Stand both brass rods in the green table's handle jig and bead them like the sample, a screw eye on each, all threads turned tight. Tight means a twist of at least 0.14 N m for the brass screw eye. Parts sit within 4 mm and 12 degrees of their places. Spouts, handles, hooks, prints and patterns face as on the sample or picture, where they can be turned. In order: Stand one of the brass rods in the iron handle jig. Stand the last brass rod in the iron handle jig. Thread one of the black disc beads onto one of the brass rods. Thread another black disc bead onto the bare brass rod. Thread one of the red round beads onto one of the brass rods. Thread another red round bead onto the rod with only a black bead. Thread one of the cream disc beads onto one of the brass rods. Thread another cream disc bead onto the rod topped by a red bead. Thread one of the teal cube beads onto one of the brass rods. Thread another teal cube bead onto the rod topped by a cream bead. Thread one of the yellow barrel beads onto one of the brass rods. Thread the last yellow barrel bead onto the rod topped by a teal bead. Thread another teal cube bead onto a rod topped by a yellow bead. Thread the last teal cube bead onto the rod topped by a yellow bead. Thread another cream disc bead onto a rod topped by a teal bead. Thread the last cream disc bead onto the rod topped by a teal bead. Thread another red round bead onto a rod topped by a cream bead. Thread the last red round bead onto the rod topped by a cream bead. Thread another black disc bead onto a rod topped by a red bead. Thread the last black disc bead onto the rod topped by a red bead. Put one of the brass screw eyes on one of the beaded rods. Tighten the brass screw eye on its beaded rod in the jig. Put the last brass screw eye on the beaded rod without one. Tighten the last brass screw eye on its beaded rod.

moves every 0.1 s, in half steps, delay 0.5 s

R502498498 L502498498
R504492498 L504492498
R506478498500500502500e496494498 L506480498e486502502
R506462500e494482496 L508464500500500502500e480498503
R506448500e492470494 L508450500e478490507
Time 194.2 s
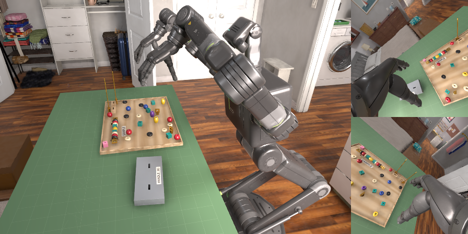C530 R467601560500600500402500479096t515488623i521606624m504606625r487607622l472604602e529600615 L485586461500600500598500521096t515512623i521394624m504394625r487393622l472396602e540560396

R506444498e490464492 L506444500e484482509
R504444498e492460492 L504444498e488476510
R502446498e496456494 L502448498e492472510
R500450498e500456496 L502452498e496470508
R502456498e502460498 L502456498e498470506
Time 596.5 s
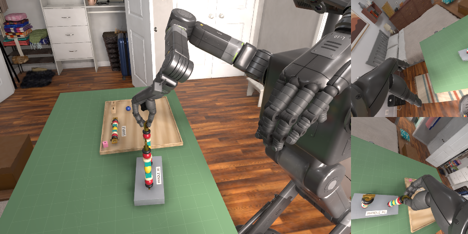C530 R476609425500600500405500532005t516535625i524555626m509555626r490542556l478541551e505547494 L546553332500600500590500543096t515512623i521394624m504394625r487393622l472396602e616543294

R500498500498398500500t500498500m498504500r500500503l500500502
R500500500498402500500r500500502l500500502e515526528
R498500500498406500500r500500502
R500498500500408500500r500500502l501500502e490528496
R500498500500406500500r500500502e478544485
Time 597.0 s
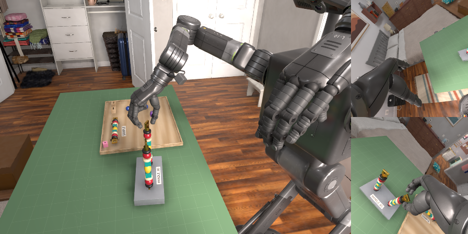C530 R476609426500600501411501454032t515523624i524570625m508569625r490540561l479539555e511555513 L546553333500600500590500543096t515512623i521394624m504394625r487393622l472396602e616543294

R500500500500398500500r500500502l500500502e467550469
R500500500500390500500
R502500500500384500500l500500501
R502498500500380500500
R502500500500378500500
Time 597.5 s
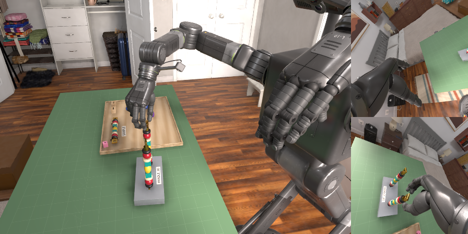C530 R476609426500600501470501405034t515522624i523572626m507571625r490540564l479539558e514562520 L546553333500600500590500543096t515512623i521394624m504394625r487393622l472396602e616543294

R502500500500380500500e457492397
R502500500500406500500
R500496500500450500500
hold
hold
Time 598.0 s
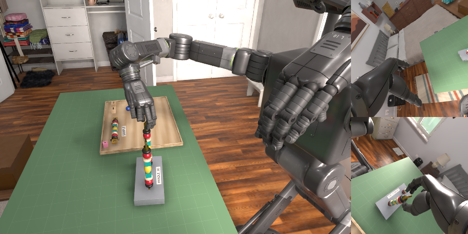C530 R476609426500600500558500419034t515522624i523572626m507571625r490540566l479539560e504570507 L546553333500600500590500543096t515512623i521394624m504394625r487393622l472396602e616543294

hold
hold
Ri500499500
R502498500500492500500t500505500i500494500m500495500
R502498500500484500500
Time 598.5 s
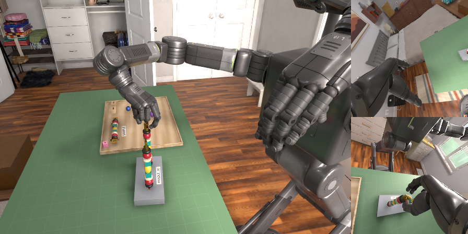C530 R476609425501600500591499459034t515522624i523572626m507571625r490540566l479539560e498569492 L545553332500600500590500543096t515512623i521394624m504394625r487393622l472396602e616543294

R502498502500484500500i500494500m500495500
Rt500504500i500494500m500495500
R502500502t500504500i500494500m500495500
Rt500504500i500494500m500495500
Rt500504500i500494500m500495500
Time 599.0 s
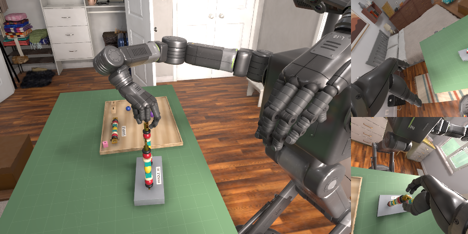C530 R476609426500600500592500462028t515525624i523568626m507569625r490540566l479539560e498569491 L545553332500600500590500543096t515512623i521394624m504394625r487393622l472396602e616543294

R502498500500502500500t500504500i500494500m500495500
R502498500500514500500t500504500i500493499m500495500
R500498502500532500500t500504500i500494499m500495500e507494528
R500500504500562502500t500504500m500495500
R500498504500590502500t500501500i500499500m500499500
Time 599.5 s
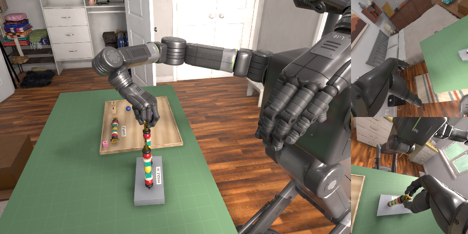C530 R476609426500600500594500466014t515531624i523559626m507561625r490540566l479539560e498569490 L545553332500600500590500543096t515512623i521394624m504394625r487393622l472396602e616543294

R502500502500610500500t501509497i499496499m499496498r500500499l500500499e541502597
R502498502500618500500t502518493i498493497m499492495r500500497l501500497
R502498500498620500500t503523491i497490495m499489494
R500498500498616502500t503521491r500500497l501501497e546488571
R500496498498610502500t503522491i497489495m499489494r500500497l501501497
